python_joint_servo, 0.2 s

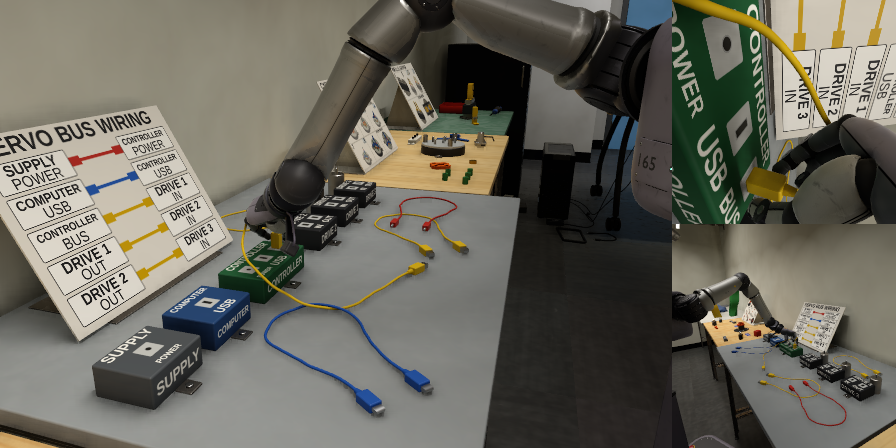R joints 116 8 -7 87 88 45 -91, 519 -391 883, -35 -58 -74, 83 -55 4, 13, tips 13 21 104, 12 58 105, 6 36 62, -8 33 58. Torso joints 791. Base. Camera 589 535 1209, -18 -93 -31, -98 19 0
arm.servo_j([2.026, 0.133, -0.128, 1.515, 1.542, 0.792, -1.584])
arm.gripper.move(0.013)
arm.move_thumb(0.013, 0.021, 0.104)
arm.move_index(0.012, 0.058, 0.105)
arm.move_middle(0.006, 0.036, 0.062)
arm.move_ring(-0.008, 0.033, 0.058)
torso.move(0.791)
base.move(0.000, 0.000, 0.000)

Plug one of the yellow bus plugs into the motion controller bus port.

arm.servo_j([2.090, 0.119, -0.094, 1.527, 1.594, 0.824, -1.651])
arm.gripper.move(0.015)
arm.move_thumb(0.013, 0.020, 0.104)
arm.move_index(0.013, 0.059, 0.105)
arm.move_ring(-0.009, 0.033, 0.059)
